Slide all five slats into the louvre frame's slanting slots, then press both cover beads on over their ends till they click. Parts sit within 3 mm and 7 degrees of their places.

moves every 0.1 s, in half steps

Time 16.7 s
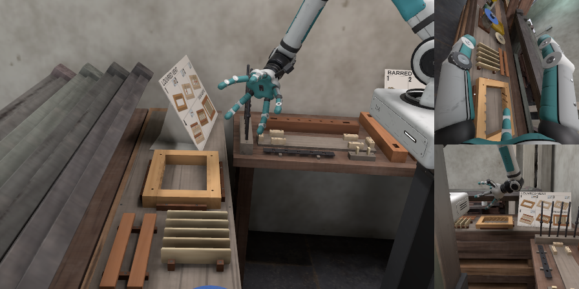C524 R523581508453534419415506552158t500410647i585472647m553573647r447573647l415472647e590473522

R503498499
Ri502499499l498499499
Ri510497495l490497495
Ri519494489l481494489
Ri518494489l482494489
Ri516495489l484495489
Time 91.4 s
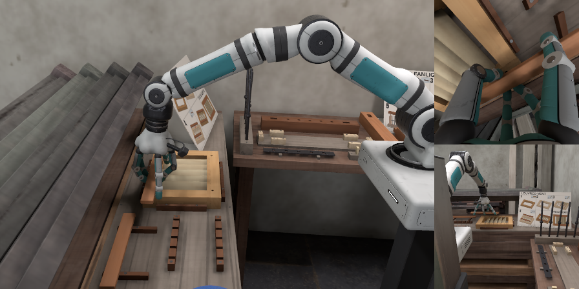C524 R457631492490599500401490498028t500476646i589471645m511518646r489518645l401467641e558530485

R493498606500500496500
R495506587r501484493
R498512564
R500512540
R502510523m499483492r500484493
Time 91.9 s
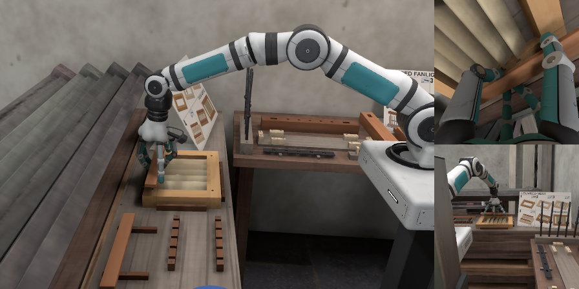C524 R456633512492600499400492498028t500475646i589471645m511517646r489517645l401467641e556537495

R502506510
hold
R502496501
Rm500483492r499484493
hold
Rm501483493
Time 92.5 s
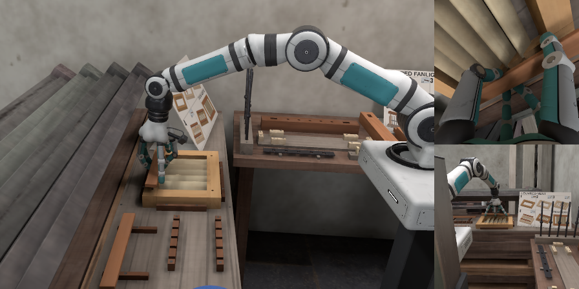C524 R456634513492600500400492498028t500475646i589471645m511517645r488517645l401467641e556537495

hold
Rt500523487m502483493r498485494
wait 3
R503498499
hold
Rm503483494r497485495
hold
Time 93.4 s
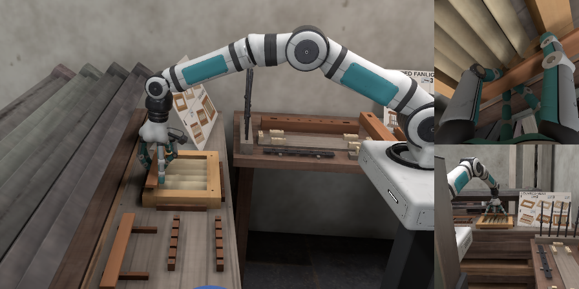C524 R456634513492600500400492498029t500475646i589471645m512517646r488517645l401467641e556537495

hold
Rr496484494
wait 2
R500500509503500499500
R499504515
R501506512m504482493r495484494
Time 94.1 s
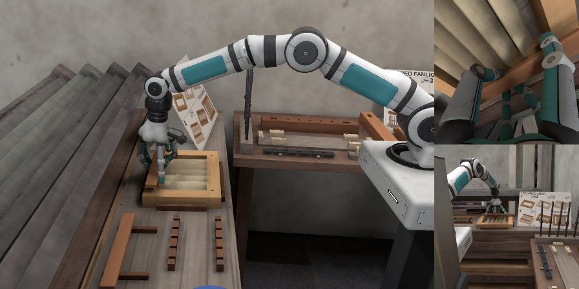C524 R455634515493600501400493498029t500475646i589471645m512517646r488517645l401467641e555538496

R504504506
R504504502
R502504501
R503504499
R503502499
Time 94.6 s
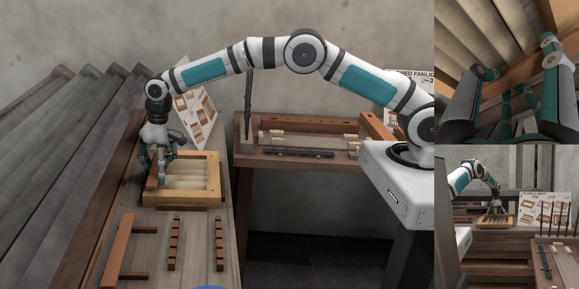C524 R456636516493600501400493498029t500475646i589471645m512517646r487517646l401467641e555539496

R502504501
R502504501t500524486m505483493
R502502501
Rr494485495
hold
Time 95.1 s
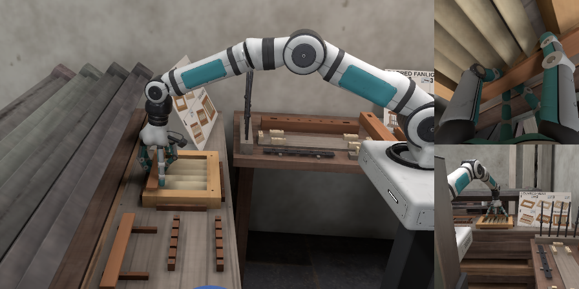C524 R456637516493600501400493498029t500475646i589471645m512517646r486517646l401467641e555540496

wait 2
Rt500513494m500493498r500494498
Rt500499500m499500500r501500500
Rm501500500r500501500
Rm501500500
Rt500500499m502501500r499500500
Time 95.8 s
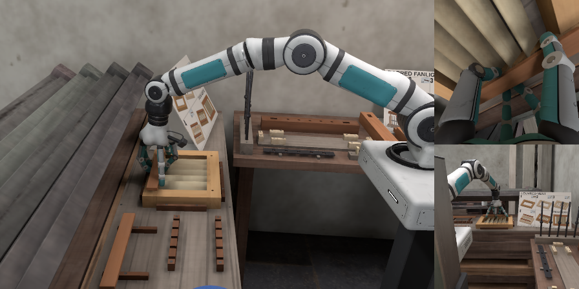C524 R456637516493600501400493498032t500472647i589471645m512518646r487518646l401467641e555540496

Rr498501500
Rt500497500m504503500r496503500
Rt500496500m504504500
Rt500497500m503503500
Rt500499500i511497494m502503500r498503500l494498495
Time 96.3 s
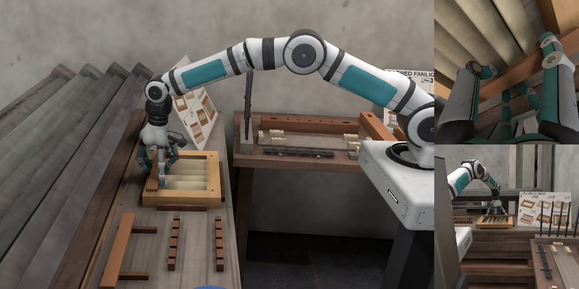C524 R456637516493600501400493498041t500469646i589471645m516522646r483521646l401467641e555540496

R502492501t500501500i513496492m502503500r499503500l491497493
R503482499i513496492l493498494
R504476500i513496491l494498495
R507478499i511496491l492498493
R509486500i509497493l491497492
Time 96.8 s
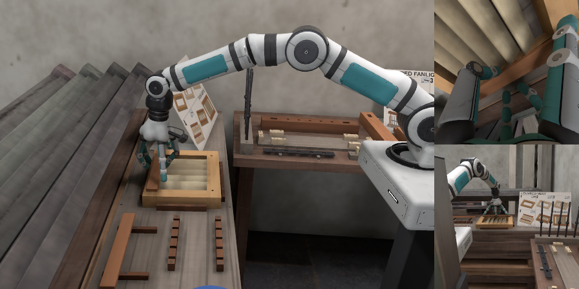C524 R456633515493600501400493498045t500469646i609464632m518524646r482524646l394465635e556537496

Rm500500501
Rl493498494
Ri504499496l496499496
Ri503499497
Rl499500499
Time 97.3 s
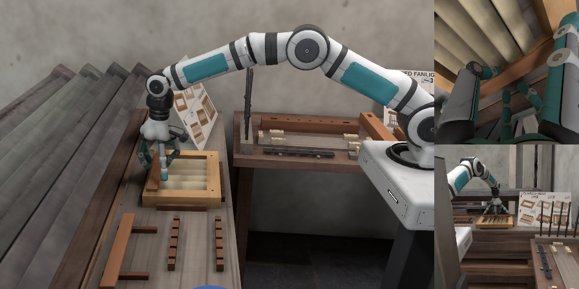C524 R457633515493600501400493498045t500469646i611464631m518524647r482524646l387463629e556537496

Ri503499497
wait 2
Rt500503500i502500498m497497499r502498500
Rt500504500m497496499r503497500
Rt500504500m497496500
Rt500504500i502499498m497496500r502497500
Rt500504500r502497500
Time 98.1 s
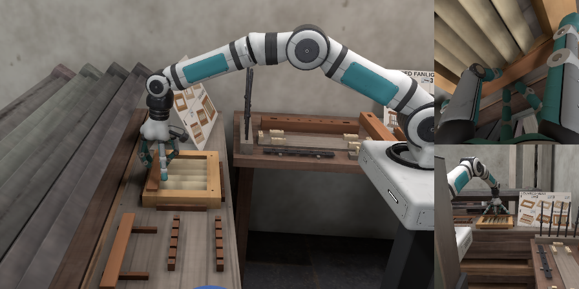C524 R457633515493600501400493498035t500475646i611464631m515520647r485521646l387463629e556537496

Rt500504500m497496500r502497500
Rt500504500m497496500r502497500
Rt500504500m497496500r502497500
Rt500504500m497496500r502497500
Rt500504500m497496500r503496500
